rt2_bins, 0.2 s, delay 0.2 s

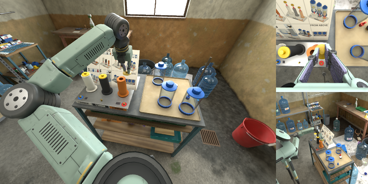R 758 -8 238, 33 -9 -94, -30 -96 -2, 16. Camera 237 -10 557, 70 -9 -70, -12 -99 0

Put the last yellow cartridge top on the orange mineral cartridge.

0 128 136 119 125 124 144 230
